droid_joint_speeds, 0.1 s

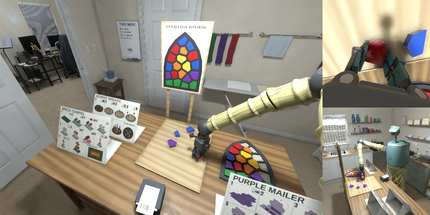R joints 118 33 27 109 -75 -41 21, 690 -247 898, 0 0 -100, 56 -83 0, 50. Torso joints 758. Base. Head 0 33. Camera 139 -1 1626, 83 0 -55, 0 -100 0

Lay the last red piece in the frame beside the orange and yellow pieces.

[0.14, 0.04, 0.01, 0.05, 0.11, -0.09, -0.07, 0.66, 0.001, 0.000, 0.000, 0.00, 0.00, 0.00]
